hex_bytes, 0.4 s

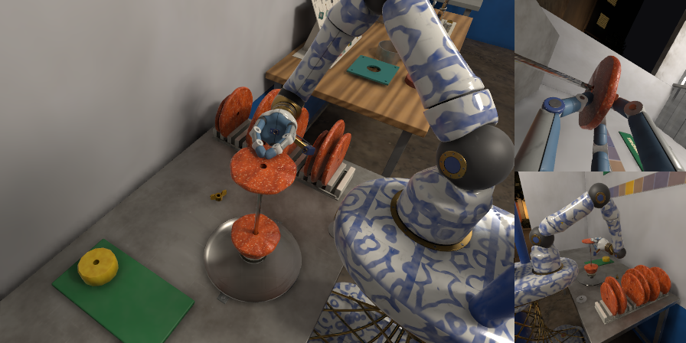R 47 435 480, -28 -13 -95, 1 -99 13, 5, tips 0 -19 146, 6 3 146, -5 3 146. Base. Camera 767, 5 71 70, 100 -7 0

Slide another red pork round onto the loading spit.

7FD7CD7FC9477FA80BE7E800800800800800800800800800800800800
